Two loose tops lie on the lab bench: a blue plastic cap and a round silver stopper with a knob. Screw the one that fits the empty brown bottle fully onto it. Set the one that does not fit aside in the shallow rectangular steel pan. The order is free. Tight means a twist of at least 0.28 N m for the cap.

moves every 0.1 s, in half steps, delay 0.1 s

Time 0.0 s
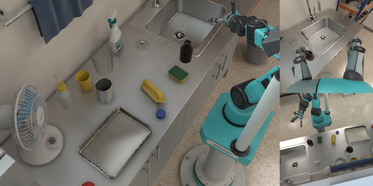C554 R596728524484550585597493523106t500436622i519562623m500562623r481562623

hold
R497502497498496496500
R491504489500490489500
R481508479499480477500t500502501i500499500m500499500r500499500
R471512467497466465500t500507502i500497501m500497501r500497501
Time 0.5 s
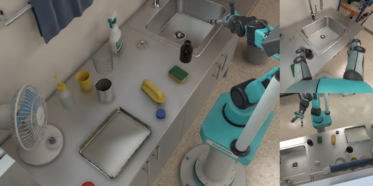C554 R595728523483550585596489526106t500436622i519562623m500562623r481562623

R462516456499454455500t500502500i500499500m500499500r500499500
R455520449500444448500t500508503i500496502m500496502r500496502
R452524446503438445500t500498498i500500499m500500499r500500499
R450524445504436446500t500502500i500499500m500499500r500499500
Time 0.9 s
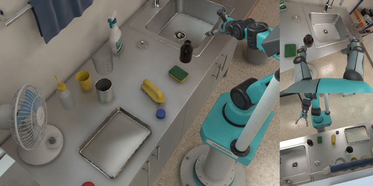C554 R586732513472560575569457559103t500442624i519560624m500560624r481560624

R450524445504436446500t500511503i500494502m500494502r500494502
R449524446505434447500t500499498i500499499m500499499r500499499
R450524448508434450500t500500499i500501500m500501500r500501500
R452526449508432453500t500507501i500497501m500497501r500497501
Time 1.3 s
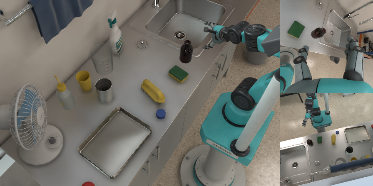C554 R575738501464570562512437577096t500445624i519556624m500556624r481556624

R453526448510430454500t500497498i500501499m500501499r500501499
R453526448511430456500t500499499i500498499m500498499r500498499
R450528448511428459500t500498498
R452528449513428460500i500498499m500498499r500498499
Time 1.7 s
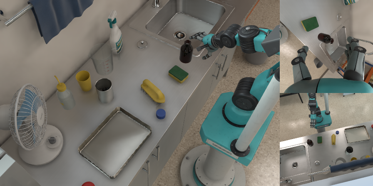C554 R564744489461578548452438562096t500445623i519556624m500556624r481556624

R453528451513428463500t500502500i500499500m500499500r500499500
R453528451514426464500t500512502i500494501m500494501r500494501
R453530451515424467500t500500499i500499500m500499500r500499500
R453532451513424468500t500500499
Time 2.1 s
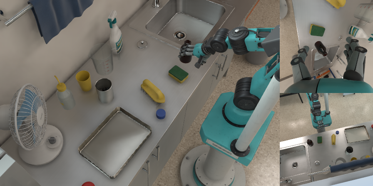C554 R554750478461585535413453517088t500449623i519552624m500552624r481552624

R453532451513424468500t500507501i500496501m500496501r500496501
R455532452515422470500t500498499i500500499m500500499r500500499
R456534453515422473500t500501499i500497499m500497499r500497499
R456536453513422474500t500499499i500501499m500501499r500501499
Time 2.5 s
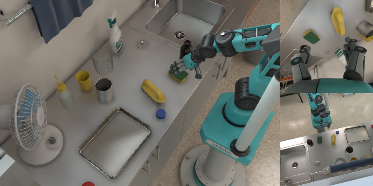C554 R544757468465591522412476460085t500450623i519551624m500551624r481551624

R456536453512420476500t500511501i500495501m500495501r500495501
R458538455511420477500t500499500i500499500m500499500r500499500
R458540455511420477500t500501500i500496500m500496500r500496500
R459542456509420478500t500505500i500497500m500497500r500497500
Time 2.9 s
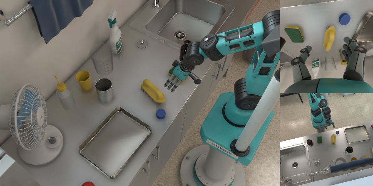C554 R535766457473596511448495415080t500453623i519548624m500548624r481548624

R459544459509420481500t500498499i500500499m500500499r500500499
R461548460509418481500t500500499
R465552461508418483500t500507500i500495500m500495500r500495500
R466554463505418483500t500500499i500498500m500498500r500498500
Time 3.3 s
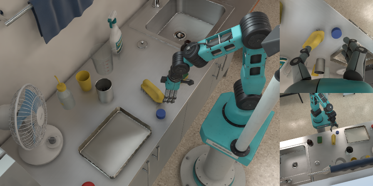C554 R527776448483598505507506400079t500453622i519547623m500547623r481547623

R469556468505418483500t500501500
R474560473504420484500t500506500i500495500m500495500r500495500
R481556479502428486500t500499500i500498500m500498500r500498500
R487548488502440489500t500501500i500498500m500498500r500498500
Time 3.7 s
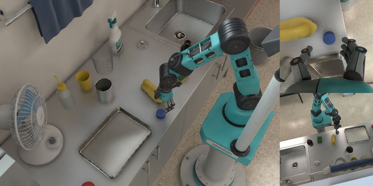C554 R521788441494600500563504422070t500458622i519542623m500543623r481543623

R493536493501456493500t500507500i500495500m500495500r500495500
R496524496501472496500t500499500i500499500m500499500r500499500
R499514499500484497500t500499500i500501500m500501500r500501500
R500506500499492499500
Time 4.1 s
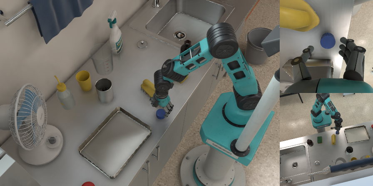C554 R519795440500600501583500444066t500459622i519540623m500540623r481540623

R500502500
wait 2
Ri500499500m500499500r500499500
R500504500
R501510499t500502500i500498500m500498500r500498500
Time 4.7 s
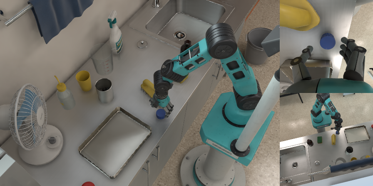C554 R519796440500600500584500446069t500457622i519542623m500542623r481542623

R503520497t500503500
R503528497500498500500t500511499i500495500m500495500r500494500
R503532497t500502500i500497500m500497500r500497500
R501528499t500502500
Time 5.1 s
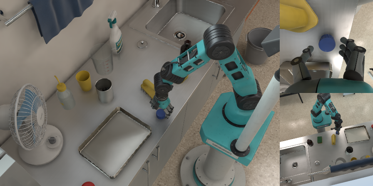C554 R520799439500600500584500446066t500459622i519540623m500540623r481540623

R501520499t500510499i500493500m500493500r500493500
R500512500t500499500i500499500m500499500r500499500
Rt500498500
R500500500
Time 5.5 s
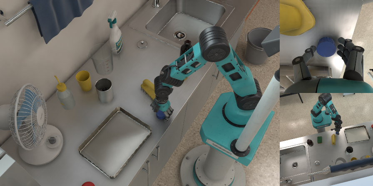C554 R520805439500600500584500446053t500467622i519534623m500534623r481534623

Rt500502500i500498500m500498500r500498500
Rt500507500i500494500m500494500r500494500
Rt500511500i500490500m500490500r500490500
Rt500512500i500489500m500489500r500489500
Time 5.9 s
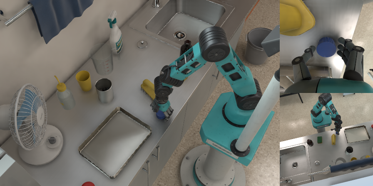C554 R520805439500600500584500446056t500464622i519535623m500535623r481535623

Rt500512500i500488500m500488500r500488500
Rt500499500i500488500m500501500r500488500
Rt500507498i500498499m500496499r500498499
Rt500521493i500495498m500488497r500495498
